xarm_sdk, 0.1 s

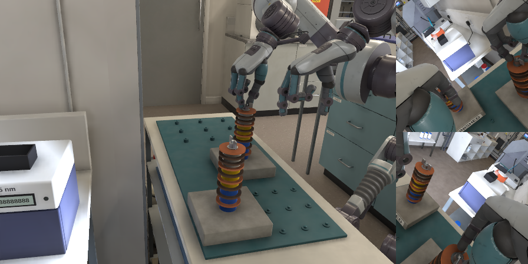R 666 -254 224, 0 -1 -100, 99 -13 1, 5, tips 15 40 152, 24 76 155, 9 54 91. L 677 -61 260, 0 0 -100, -85 53 0, 54, tips 22 -7 153, 21 -108 155, 9 -54 93. Camera 1363 349 506, -60 -70 -39, -77 64 3
right.set_servo_cartesian([665.7, -254.2, 224.1, 179.7, 0.3, 82.4])
right.set_gripper_position(35)
right.move_thumb(14.7, 39.8, 152.3)
right.move_index(24.4, 76.1, 154.9)
right.move_middle(8.6, 54.2, 91.3)
left.set_servo_cartesian([677.1, -61.4, 260.1, 179.9, 0.2, -122.2])
left.set_gripper_position(382)
left.move_thumb(21.6, -7.4, 153.3)
left.move_index(21.4, -108.3, 154.9)
left.move_middle(8.8, -54.5, 92.8)

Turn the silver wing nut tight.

right.set_servo_cartesian([664.6, -255.9, 224.1, 179.7, -0.2, 91.9])
right.set_gripper_position(43)
right.move_thumb(21.2, 39.4, 153.7)
right.move_index(23.5, 76.3, 154.9)
right.move_middle(8.7, 54.3, 90.5)
left.set_servo_cartesian([676.7, -62.3, 260.3, 179.9, 0.2, -122.2])
left.move_thumb(21.4, -7.5, 153.3)
left.move_index(21.5, -108.2, 154.9)
left.move_middle(8.8, -54.5, 93.0)
